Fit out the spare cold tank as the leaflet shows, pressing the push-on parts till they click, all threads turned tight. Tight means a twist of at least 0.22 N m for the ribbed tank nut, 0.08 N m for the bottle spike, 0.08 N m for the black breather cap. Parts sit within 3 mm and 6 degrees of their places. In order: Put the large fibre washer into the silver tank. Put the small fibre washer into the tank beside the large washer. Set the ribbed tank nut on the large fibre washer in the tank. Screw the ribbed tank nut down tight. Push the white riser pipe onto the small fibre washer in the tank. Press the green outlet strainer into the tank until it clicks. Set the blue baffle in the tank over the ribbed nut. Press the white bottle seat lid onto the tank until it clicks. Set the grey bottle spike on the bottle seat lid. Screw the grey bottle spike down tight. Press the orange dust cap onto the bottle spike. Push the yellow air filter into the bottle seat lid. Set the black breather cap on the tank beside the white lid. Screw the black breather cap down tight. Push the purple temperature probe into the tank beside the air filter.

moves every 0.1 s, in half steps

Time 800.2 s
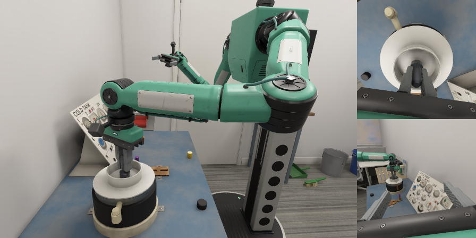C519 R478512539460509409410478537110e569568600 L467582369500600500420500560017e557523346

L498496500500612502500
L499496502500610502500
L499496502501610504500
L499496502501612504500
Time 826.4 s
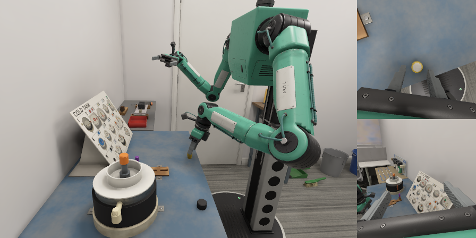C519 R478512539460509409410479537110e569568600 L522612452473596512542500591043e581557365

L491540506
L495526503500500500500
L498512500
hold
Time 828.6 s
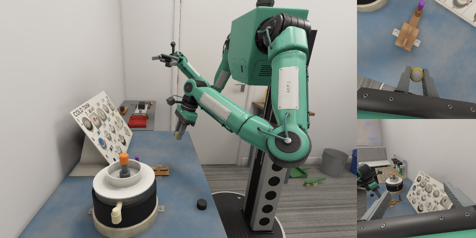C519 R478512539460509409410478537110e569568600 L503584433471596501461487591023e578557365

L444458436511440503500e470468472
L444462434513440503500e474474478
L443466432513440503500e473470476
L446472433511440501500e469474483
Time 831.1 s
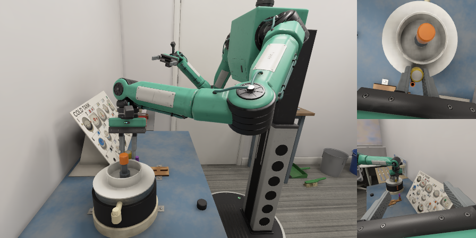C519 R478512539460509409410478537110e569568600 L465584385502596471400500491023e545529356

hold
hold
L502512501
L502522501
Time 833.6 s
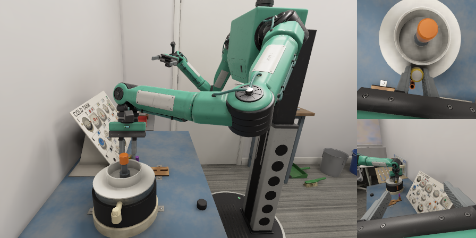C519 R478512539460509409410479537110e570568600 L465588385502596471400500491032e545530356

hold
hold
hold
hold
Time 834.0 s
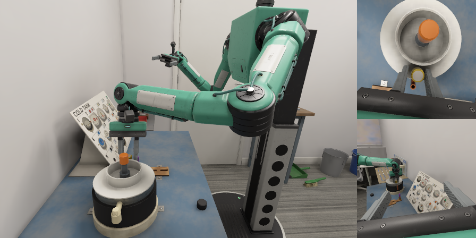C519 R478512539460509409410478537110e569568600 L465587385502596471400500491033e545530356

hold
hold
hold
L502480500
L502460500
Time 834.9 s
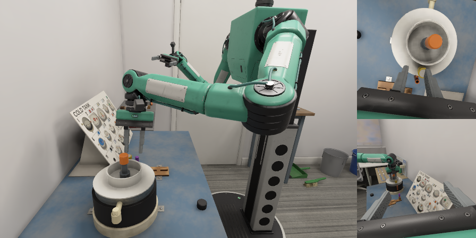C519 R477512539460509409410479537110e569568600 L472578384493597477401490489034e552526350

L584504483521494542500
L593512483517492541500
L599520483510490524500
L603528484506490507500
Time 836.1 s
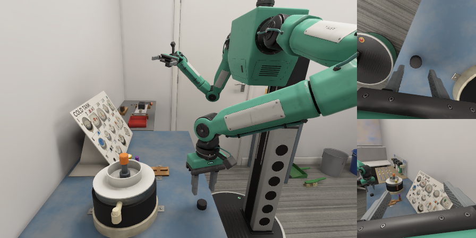C519 R478512539460509409410478537110e569568600 L527605375499600499406499465050e593502331

L506520500e495512503
Le494504501
hold
L503498503
L502500501
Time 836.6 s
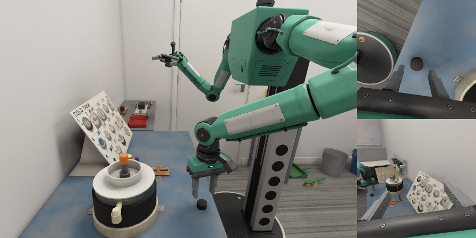C519 R478512539460509409410478537110e569568600 L527607375500600500406500465050e592503331

L500512502
L499526504
L500540506
L499548504
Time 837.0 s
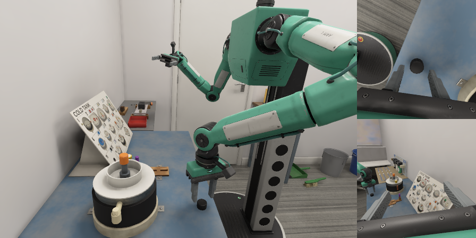C519 R478512539460509409410478537110e569568600 L527613376500600500406500465050e592508332

L500540502
L502526501
L502512501
hold
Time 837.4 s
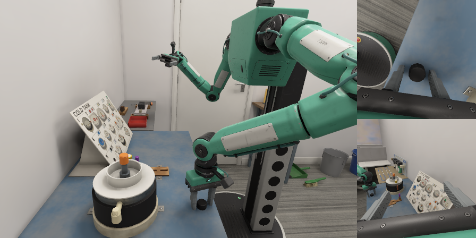C519 R478512539460509409410478537110e569568600 L527620376500600500406500465050e591513334

hold
L500498500500500500477
hold
hold
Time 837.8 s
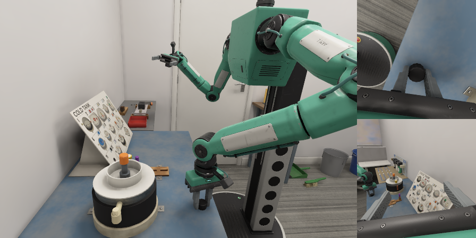C519 R478512539460509409410478537110e569568600 L527620376500600500406500465031e591513334

hold
hold
L502498501500500500495
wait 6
L500476502498500500500
L496452499497498503500
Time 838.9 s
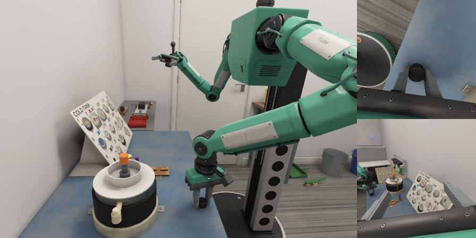C519 R478512539460509409410478537110e569568600 L527618376500600500406500465031e591512333

L477430491491492513500
L454416481485486522500
L433414472481482530500
L419420465482478534500
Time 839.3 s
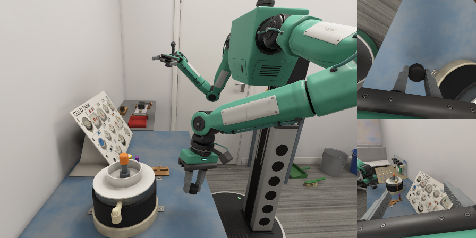C519 R478512539460509409410478537110e569568600 L515600371483598487413479456031e592504331

L413428460488478528500
L411434459496478517500
L410440455501478512500e474512504
L410444455504478509500
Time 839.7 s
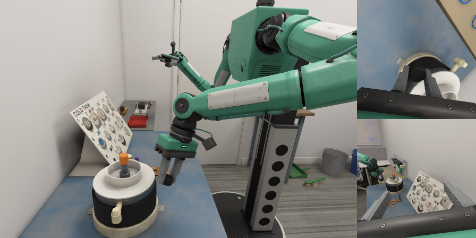C519 R478512539460509409410478537110e569568600 L495586361473594481425467443031e589504331

L413448452509478502500
L419454448514480490500
L424458443521478478500
L430464444527480468500
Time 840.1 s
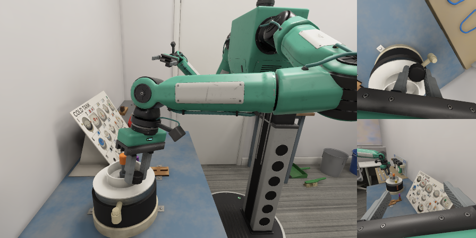C519 R478512539460509409410478537110e569568600 L479578350483598487433479429031e577512335

L445476446523486469500
L462492450513492480500
L485510465506496490500
L499522480
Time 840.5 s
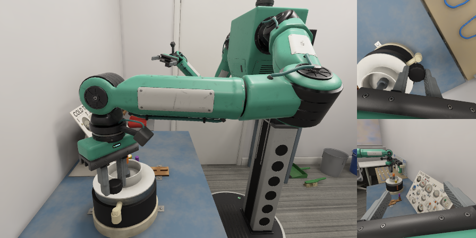C519 R478512539460509409410479537110e570568600 L469577339500600500437500423031e563518341

L504518493
hold
hold
hold
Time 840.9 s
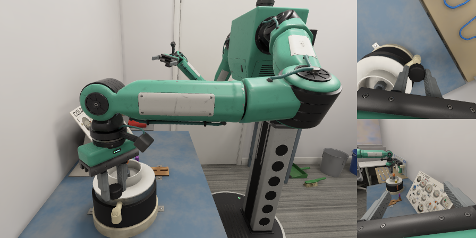C519 R478512539460509409410478537110e570568600 L470579338500600499436499423031e562518341

L502510500
L502522500
L502534500
L500540500
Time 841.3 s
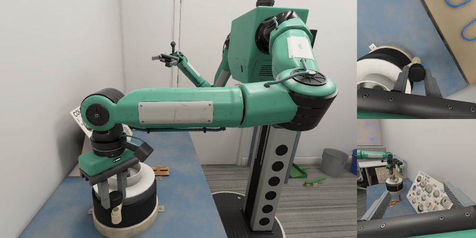C519 R478512539460509409410478537110e570568600 L469583338500600499436499423031e562520342

L500534502
L503524503
L502516501
L502512501
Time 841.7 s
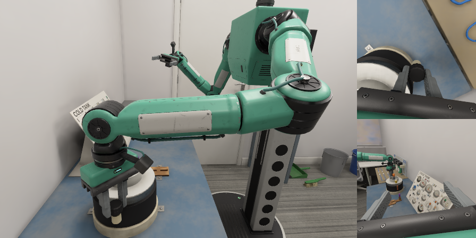C519 R478512539460509409410478537110e570568600 L469590338500600499436499423031e561522344

L502510501
hold
hold
L502504500500546500500
L502504500500594500500
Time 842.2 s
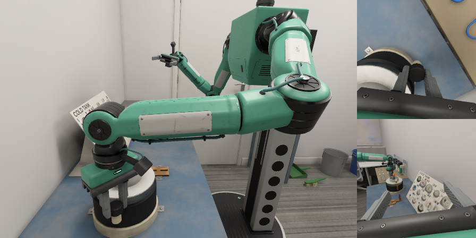C519 R478512539460509409410478537110e570568599 L469591338500600499433499425031e561522344

L500502500500610500500
L500502498500612500500
L500502498500612500500
L498502499500612500500
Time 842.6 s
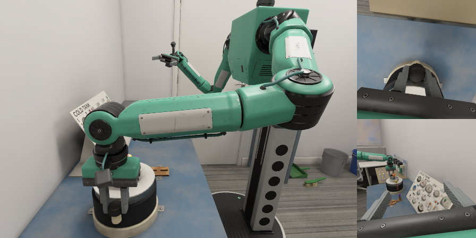C519 R478512539460509409410478537110e569568599 L470591338500600499400500508031e561520343

L498502499500612500500
L498502499500614500500
L496502499500614500500
L496500499500612502500
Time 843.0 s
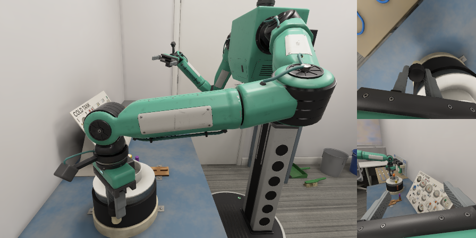C519 R478511539460509409410478537110e569568599 L470591338501600499440501580031e560518342

L494500500500612502500
L494500500500612502500
L494500501500612502500
L492500502500612502500
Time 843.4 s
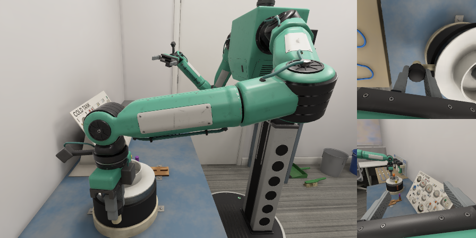C519 R478512539460509409410478537110e569568599 L471591338501600498518501598031e560516341

L493500504502612501500
L493500504502614501500
L493498506502614501500
L493498506502612501500
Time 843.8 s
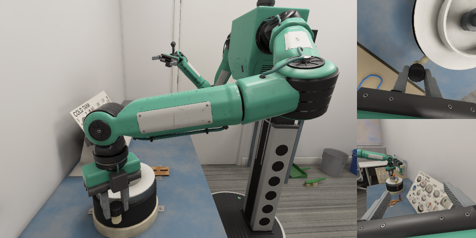C519 R478511539460509409410478537110e569568599 L470591337501600498585501552031e560514341

L495498505502612500500
L496498507502612500500
L496498507502612500500
L496498507502612500500
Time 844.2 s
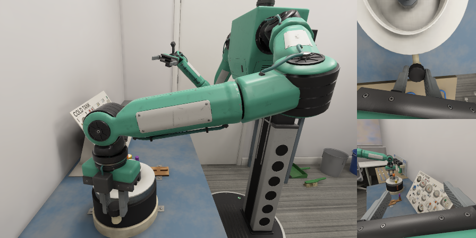C519 R478512539460509409410478537110e569568599 L470591337500600498598500482031e560513340

L498496507502614500500
L498496507500606500500
L498496507500566500500
L500496506500524500500
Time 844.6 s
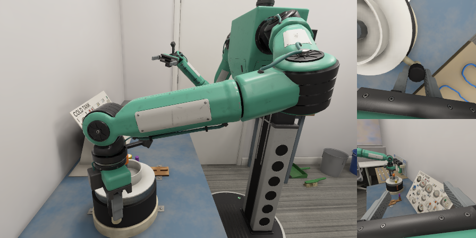C519 R478512539460509409410478537110e569568600 L470591337500600499556499417031e559512340

hold
hold
L500496506500500500510
hold
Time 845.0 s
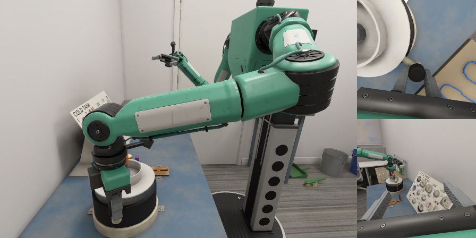C519 R478512539460509409410478537110e570568600 L470591338500600499554499416035e559512340

hold
hold
L502498501500476500500
L502498501500432500500
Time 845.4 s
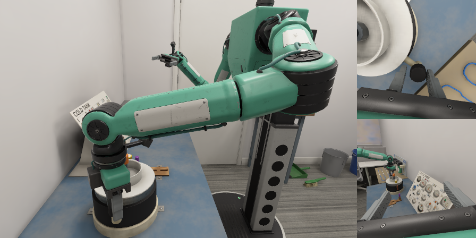C519 R478512539460509409410478537110e570568600 L469591338500600499560499420041e559512340

L502496501500400500500
L502496501500390500500
L502498501500388500500
L502498501498390500500
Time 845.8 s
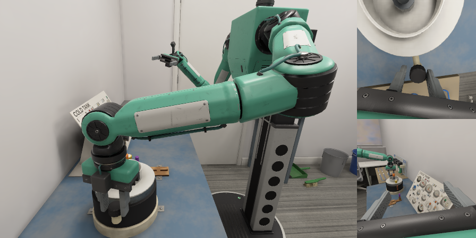C519 R478512539460509409410478537110e570568600 L469591338500600499597499476041e559513340

L502496501498390500500
L502498501500388500500
L502498501500388502500
L502498501499390502500
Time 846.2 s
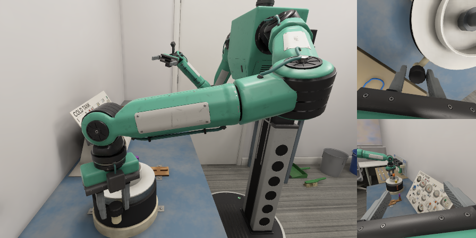C519 R478512539460509409410478537110e570568600 L469591338500600499576500564041e560514341

L502496501500390500500
L500496502500388500500
L500498502500388500500
L502498501500390500500
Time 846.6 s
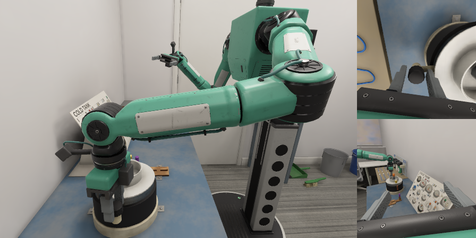C519 R478512539460509409410478537110e570568600 L469591338500600499503501600041e560516341

L502498501498390500500
L503498503498390500500
L503498503500390500500
L502496501500388500500
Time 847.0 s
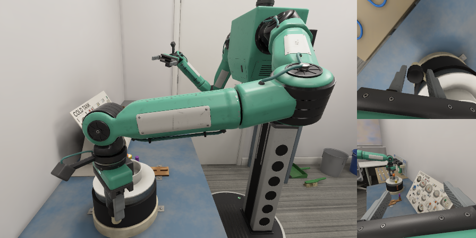C519 R478512539460509409410478537110e570568600 L469591338500600499428501570041e560518342

L502496501500388500500
L502498501500390500500
L502498501498414500500
L502498501498458500500
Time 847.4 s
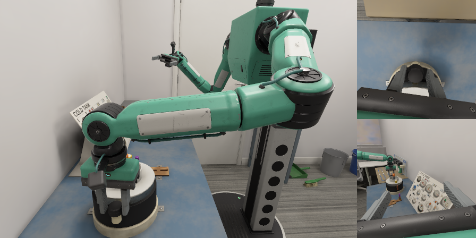C519 R478512539460509409410478537110e570568600 L469591338500600499400500500041e561519342

hold
hold
L502498501500500500488
hold
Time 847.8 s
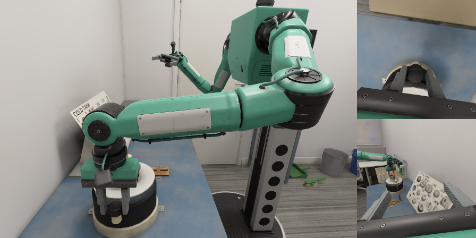C519 R478512539460509409410478537110e570568600 L470591338501600499400501495031e561519342

hold
hold
L499496502500508500497
L499496502500548502500
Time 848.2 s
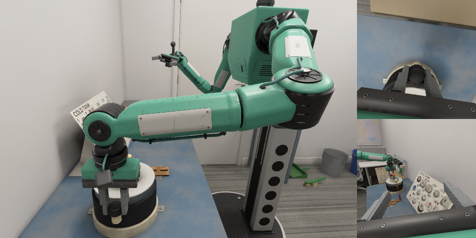C519 R478512539460509409410478537110e570568600 L470591338501600499400501497031e561519342

L499496502500590502500
L499496502500608500500
L499496502500612500500
L497496503500612500500
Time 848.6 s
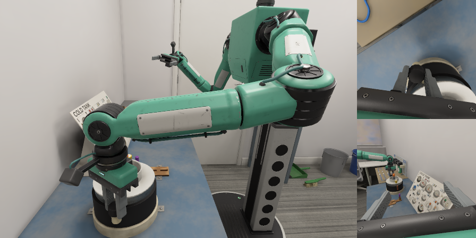C519 R478512539460509409410478537110e569568600 L470591338501600499424501565031e561518342

L497496503500614500500
L497496503500614502500
L497496503500612502500
L497496503500612500500
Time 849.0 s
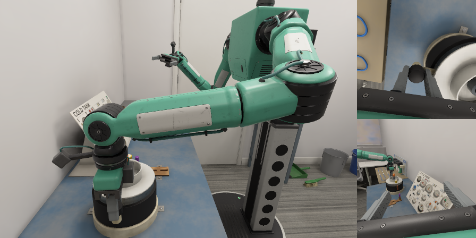C519 R478512539460509409410478537110e570568599 L470591338501600499497502600031e560516341

L497496503502614500500
L497496503502614501500
L497496503500612502500
L497496503500612502500
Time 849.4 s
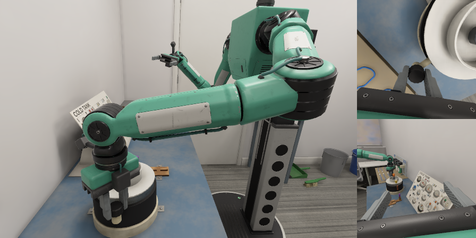C519 R478512539460509409410478537110e569568600 L470591338501600499565500576031e560514341

L497496503500612502500
L497496503500612502500
L497496503500614500500
L497496503500614500500
